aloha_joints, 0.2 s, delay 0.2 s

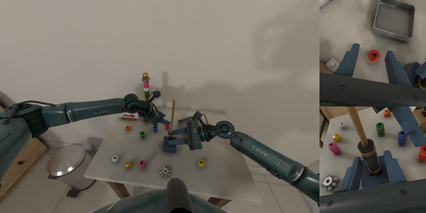R joints 39 40 -58 102 -76 45 -59, 427 -5 71, 4 90 -42, 100 -4 0, 38. L joints 71 38 -88 97 -106 38 0, 533 33 71, 35 -61 -71, -86 -51 0, 46. Torso joints 313. Base. Camera 114 10 510, 76 9 -65, 12 -99 0
[1.240, 0.667, -1.535, 1.691, -1.847, 0.656, -0.004, 0.42, 0.680, 0.692, -1.012, 1.773, -1.333, 0.790, -1.028, 0.35, 0.313, 0.000, 0.000, 0.000]

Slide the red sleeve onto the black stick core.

[1.182, 0.628, -1.552, 1.640, -1.909, 0.605, 0.001, 0.42, 0.645, 0.847, -0.955, 1.860, -1.270, 0.825, -1.049, 0.38, 0.313, 0.000, 0.000, 0.000]
